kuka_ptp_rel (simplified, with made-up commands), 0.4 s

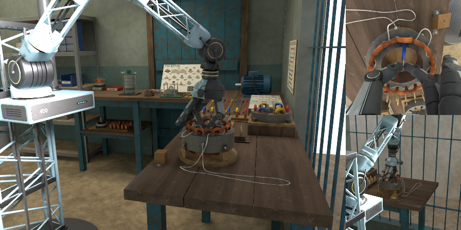R joints 10 46 36 93 -28 54 -141, 740 208 129, -7 2 -100, -100 5 7, 0, tips 0 -12 175, 30 106 171, 0 10 177, -30 99 175. Torso joints 498. Base. Camera 1075 -780 406, -42 88 -22, 90 43 -3

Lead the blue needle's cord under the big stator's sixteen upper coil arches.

PTP_REL {A1 9.81, A2 0.25, A3 5.15, A4 3.23, A5 4.29, A6 -4.33, A7 -7.96}
SET_ring({ring_x 0.0, ring_y -1.6, ring_z 0.2})
